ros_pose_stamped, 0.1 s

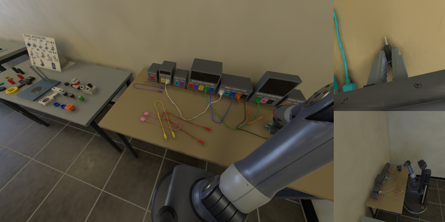R 424 -331 16, -8 -49 -87, -99 15 1, 11. Base. Camera 12 176 593, 58 19 -79, 31 -95 0
pose: {position: {x: 0.4238, y: -0.3312, z: 0.0163}, orientation: {x: 0.629, y: -0.733, z: 0.166, w: 0.199}}
gripper: {position: 0.0112}
base: {forward: 0.0000, left: 0.0000, turn_left: 0.000}

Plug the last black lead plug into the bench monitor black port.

pose: {position: {x: 0.4234, y: -0.3316, z: 0.0178}, orientation: {x: 0.629, y: -0.733, z: 0.166, w: 0.199}}
gripper: {position: 0.0000}
